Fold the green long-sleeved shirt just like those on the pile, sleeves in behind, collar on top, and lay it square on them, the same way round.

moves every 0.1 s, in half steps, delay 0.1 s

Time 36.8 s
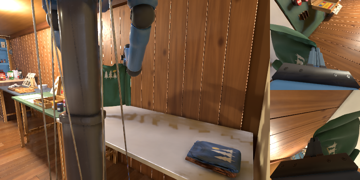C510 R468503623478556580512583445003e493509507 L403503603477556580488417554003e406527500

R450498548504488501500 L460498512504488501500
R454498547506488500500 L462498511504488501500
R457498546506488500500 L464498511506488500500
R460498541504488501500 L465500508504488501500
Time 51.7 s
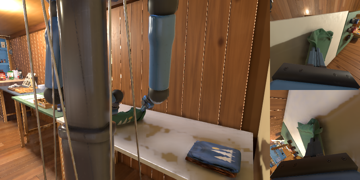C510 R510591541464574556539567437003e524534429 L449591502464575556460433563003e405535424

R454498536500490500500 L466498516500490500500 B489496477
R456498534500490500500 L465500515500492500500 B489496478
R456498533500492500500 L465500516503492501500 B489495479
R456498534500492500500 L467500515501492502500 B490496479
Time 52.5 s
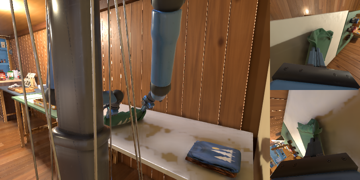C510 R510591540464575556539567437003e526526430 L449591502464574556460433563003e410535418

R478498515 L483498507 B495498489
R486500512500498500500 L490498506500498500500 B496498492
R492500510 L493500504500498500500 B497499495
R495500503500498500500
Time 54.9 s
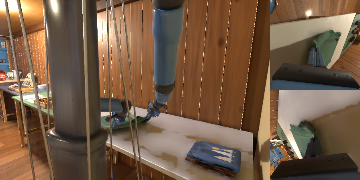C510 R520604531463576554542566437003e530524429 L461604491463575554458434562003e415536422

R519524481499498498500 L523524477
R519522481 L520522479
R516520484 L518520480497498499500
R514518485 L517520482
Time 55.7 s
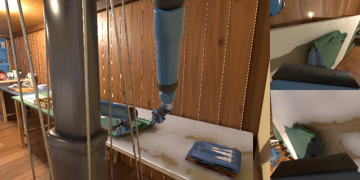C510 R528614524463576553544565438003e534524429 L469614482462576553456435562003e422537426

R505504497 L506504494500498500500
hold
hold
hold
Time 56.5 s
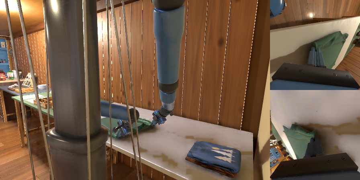C510 R529615523463577552545564438003e535523430 L470615481462576552455435562003e424537427

R501502497496500498505 L502500499495500496505
R502502496492500495512 L502502496492500495512
R502500496491500493500 L501502495491500493500
R502502496491500493515 L502502496490500492510
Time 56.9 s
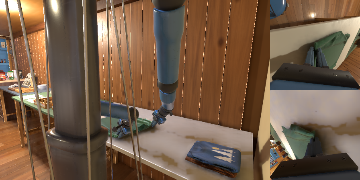C510 R529615523464579550546562436007e534523430 L471615481464579550453438564012e423537427

R502502496491498493500 L502502496489500493500
R504502495491500493523 L503502493490500495522
R504502495490500495500 L504502495491500493500
R502502496490500495500 L502502496491500493500
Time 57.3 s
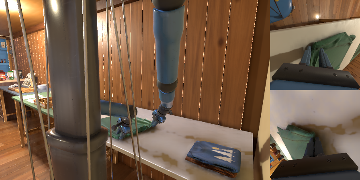C510 R530616522468584544549555433007e534523431 L471616480468584543450446568030e421537426

hold
R499500498499500498500
hold
hold
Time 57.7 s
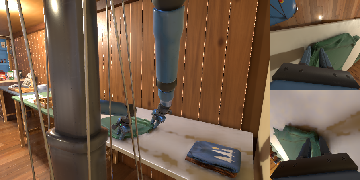C510 R530616522470586541551550430030e533522432 L471616479471587540449450570030e420537426

hold
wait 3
R503498498497500499500 L502498496499500498500
R504496495495500496500 L507496491495500496500
R505490492495500496500 L509492488495500496500
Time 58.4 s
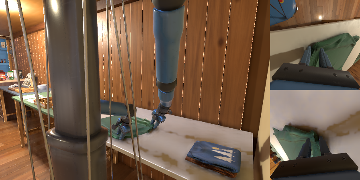C510 R530616521470587540551550430030e533522432 L472616479471587540449451570030e420537425

R506488487496500498500 L510488485496500498500
R510484485496500498500 L511484484496500498500
R511482484495500496500 L511482484495500496500
R511482484495500496500 L510482485495500496500
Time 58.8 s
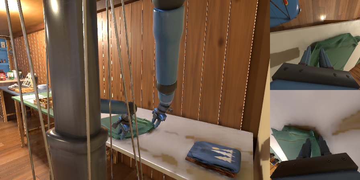C510 R532613519473589537552546428030e532525428 L474613476473589537447454572030e419537425

R513484483493502497500 L507482491493502497503
R516482481492510498500 L502482499492510498500
R518480475492518498503 L497480507492518498500
R524476469492520498500 L488476512492522498500
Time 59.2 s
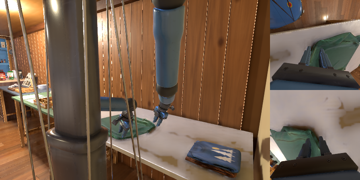C510 R535609515476591533551541424030e532527423 L475609474477591533449459576030e417536424

R527474463490522499505 L483472518490522499505
R531470458490522499500 L479470524491522501500
R536468455490522499507 L473470528491522501500
R540468450490522499500 L468466533490522499500
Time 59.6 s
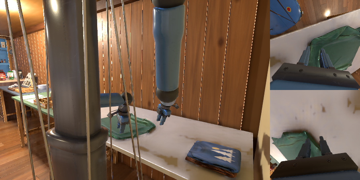C510 R541603507483594530538535414035e531531414 L472604478483594530462466586035e413536421

R542466446490522499500 L466464537490522499504
R543464444488522500500 L462464542493522500500
R544464441488522500503 L460464543493522500500
R546464440490522499500 L459462544490522499500
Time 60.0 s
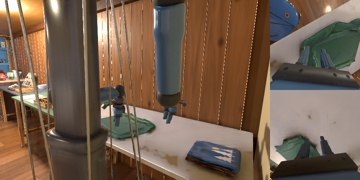C510 R550596496488596526522528407037e530534405 L464596486489596525477473593039e413535417

R546464440490522499500 L458462546490522499503
R544464441490520499500 L458464546491522501500
R545464443490520499503 L458464546491522501500
R545466443490522499500 L457464545491522501500
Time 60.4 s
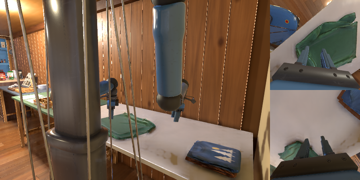C510 R560587482492598520507521402040e530535398 L455588496493598519493480598042e417536416

R542468446489522497500 L459466544491522501503
R539470449487522498500 L461468540491522501500
R537472452488522500504 L462472537490522499500
R534474456490522499500 L467474534490522499500
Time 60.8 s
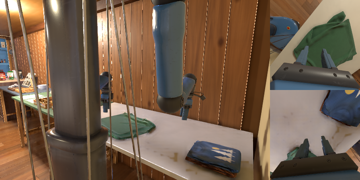C510 R570580470496599514490513401043e530536395 L446580506497599513510487599045e423537423

R530476461490522499500 L472476531491522501503
R524482467490522499500 L475482524491522501500
R520484474489522497503 L479486520490522499500
R514488480489520497500 L487488513490522499500
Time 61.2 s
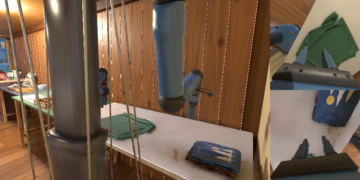C510 R576575461498600507473506404047e531536395 L439575512499600506527495596048e425537433

R508494486490520499500 L492492507491520501500
R503498493 L497496502496512500500
R502498499498504501500 L498500501499504498503
L500500500500500500500
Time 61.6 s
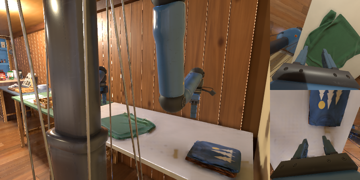C510 R578573458500600500460500408050e532535396 L437573514500600500540500592048e425536438

hold
hold
hold
hold
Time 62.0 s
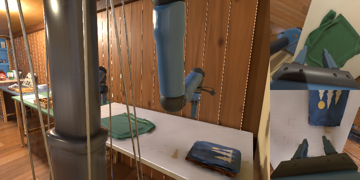C510 R579573458499600500460500408050e532535396 L437573514500600500540500592051e425536438

hold
B500502499
R499500498 B501507496
B503515491
B504524487
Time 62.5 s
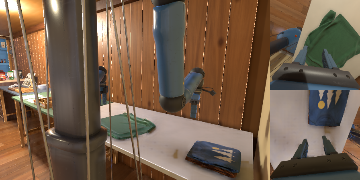C510 R578573458499600500460500408050e531535396 L437573515500600500540500592051e425536439

R494498506499500498500 B505532483
B507539479
R495498503 B509545475
B509550472
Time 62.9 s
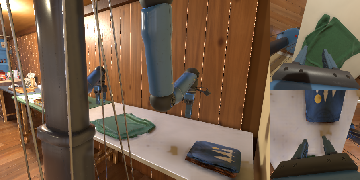C510 R570573459500600500455500411050e520535401 L432573524500600500545500589051e416536449

B510554469
B511558467
B512561466
B512563465
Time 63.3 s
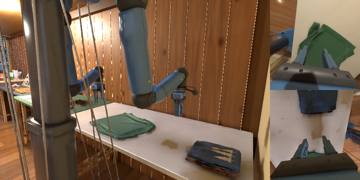C510 R557573463500600500447500415050e501535409 L425573541500600500553500585051e402536467

B512563464
B512563464
B512562465
B512560466
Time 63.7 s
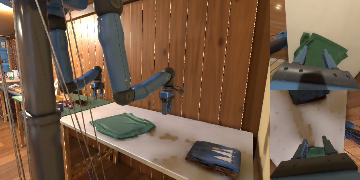C510 R541573470500600500438500422050e480535422 L419573561500600500562500578051e388536490

B511557468
B510553470
B508547473
B507541476
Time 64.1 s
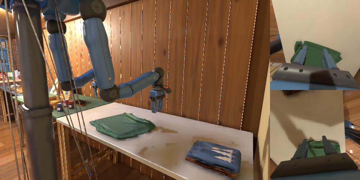C510 R528573477500600500430500429050e463535436 L416573580500600500570500571051e378536513

B506535480
B505528484
B504521489
B502513493
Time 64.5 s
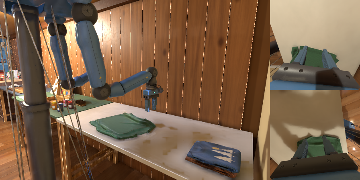C510 R520573482500600500426500433050e452535445 L414574593500600500574500567051e373536527

hold
hold
hold
hold
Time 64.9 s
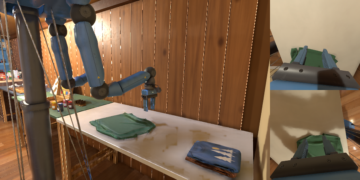C510 R518573484500600500425500434050e450535447 L414574595500600500575500566051e372536530

hold
hold
hold
hold
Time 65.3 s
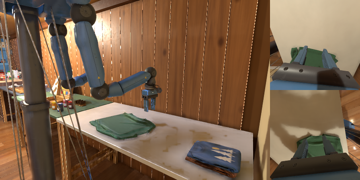C510 R519573483500600500425500434050e450535447 L415573594500600500575500566051e372536530

hold
hold
R501500503 L506498499
R502500508500502500500 L512500501500502500504
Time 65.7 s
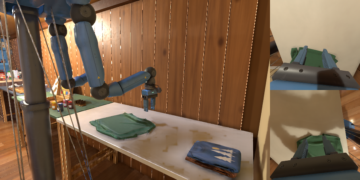C510 R519573483500600500425500434050e450535447 L414573595500600500575500566051e372536530

R503500517 L521502502499502502500
R503500524500502500500 L531502501499502502507
R506500531 L539500502
R507502533500502500500 L548500501500502500509
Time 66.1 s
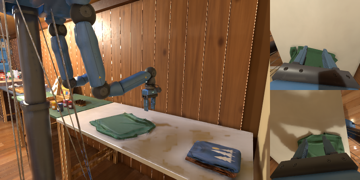C510 R519573486500600500424500435050e452535448 L419574595499600499576501565051e374536532

R508502539500502500500 L555502501
R509502544500502500500 L561502502500502500512
R508502549500502500500 L565502503499502502500
R509502552500502500503 L568502502499502502500
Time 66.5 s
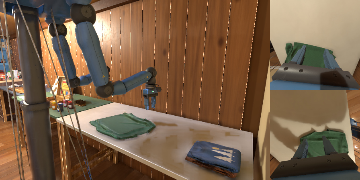C510 R521574495500600500423500436050e456534453 L431574595499600499577501564063e380534537

R510502553 L571500502498502499500
R509502554502502501500 L574500501498502499505
R509500554 L575502502500502500500
R510500553501502498500 L574502501500502500500
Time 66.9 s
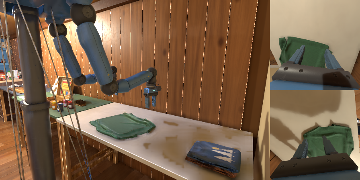C510 R523575507499600500422499437053e461531459 L447574596498600498578503563068e390530543

R510502553 L571500502500502500500
R510502553500502500500 L568500502500502500505
R508502549500502500500 L567502501500502500500
R508502546 L564502502
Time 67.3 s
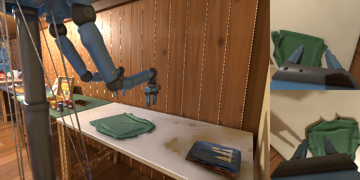C510 R525575519500600499421499438053e466527466 L463575596497600498579504562073e402525549

R507500541502502501500 L557500502498502499500
R507500536 L549500502498502499505
R506500531501502498500 L540500501500502500500
R503500524501502498500 L533498501500502500500
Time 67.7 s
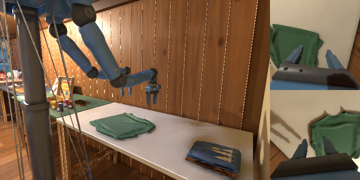C510 R527576527499600500420499439053e470523473 L474576596496600497580504560078e412517553

R502500518500502500500 L524498500500502500500
R501500510500502500500 L513500499500502500500
R501498503 L504500501
R500498500 L500500500500500500503
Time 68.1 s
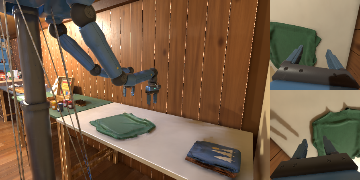C510 R528576532500600500419500441053e472521475 L481576597496600497581505559078e417513554

hold
hold
L500498500
hold
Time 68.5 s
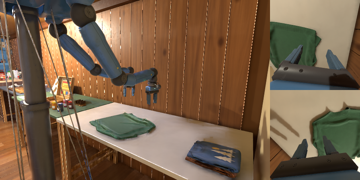C510 R528576532500600500419500441053e472521475 L482576597496600497581505559081e417513555

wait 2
R500502500 L500502500
R500512500e502514501 L500514500e500514500
R500528500e500530500 L498528499e500530500
R500540500e500540500 L498540499e500540500
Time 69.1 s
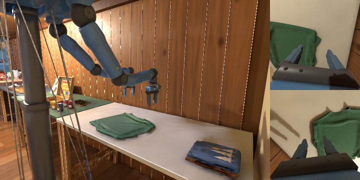C510 R528577533500600500419500441053e472522476 L482577597496600497581505559081e417514555

R500550500e500540500 L502548501e502540501
R500548500e500540500 L500548500e502540501
R500542500e500540500 L500542500e500540500
R500536500e500540500 L500538500e500540500
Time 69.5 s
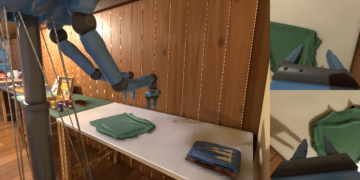C510 R528588533500600500419500441053e472531475 L482587597496600497581505559081e417523555

R498538499e500540500 L500538500e500540500
R498538499e500540500 L500538500e500540500
R500538500e500540500 L500538500e500540500
R500538500e500540500 L500538500e500540500
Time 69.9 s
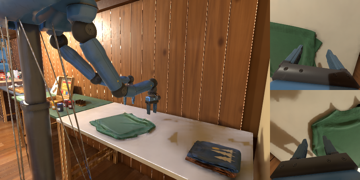C510 R528596532500600500419500441053e472540475 L482596597496600497581505559081e417532555

R500540500e500540500 L498538499e500540500
R498534499e500540500 L498534499e500540500
R500520500e500534500 L500522500e500536500
R500506500 L500506500
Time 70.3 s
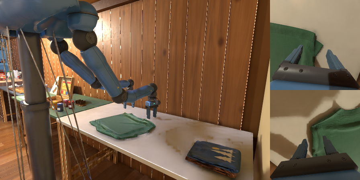C510 R528605533500600500419500441053e472549475 L482605597496600497581505559081e417540555

hold
hold
hold
hold
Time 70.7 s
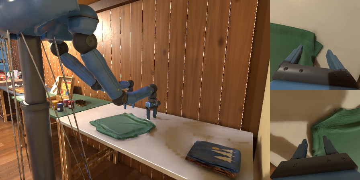C510 R528606533500600500419500441053e472551476 L482605597496600497581505559081e417543555

R500506500 L500506500
R500512500 L500512500
R500520500 L498518499
R498526499500502500500 L498524499
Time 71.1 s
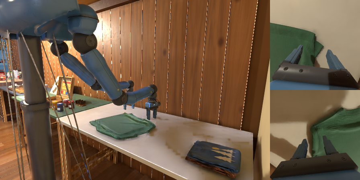C510 R528607533500600500419500441053e472551476 L482607597496600497581505559081e417543555

R498528499 L498532499
R500530500 L500532500
R500530500 L500530500
R500528500 L500528500
